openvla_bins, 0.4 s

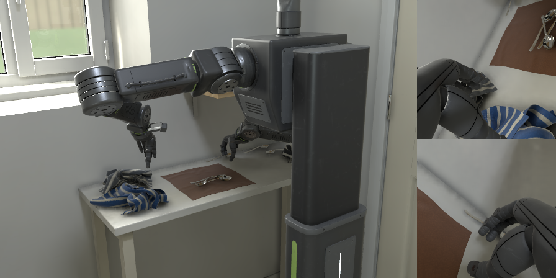R 76 66 1759, -13 87 47, -49 -47 74, 34, tips 12 16 104, 20 63 105, 6 63 105, -8 34 55, -18 33 50. L -186 67 1438, 3 96 29, -5 29 -96, 81, tips 13 10 103, 18 -89 104, 3 -90 105, -11 -90 102, -24 -88 86. Base. Camera 1420, -3 -96 -29

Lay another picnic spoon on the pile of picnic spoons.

136 116 173 129 124 121 109 128 128 128 128 128 128 128 128 128 128 128 128 128 128 128 128 128 128 128 128 128 255 128 128 128 128 128 128 128 128 128 128 128 128 128 128 128 128 128 128
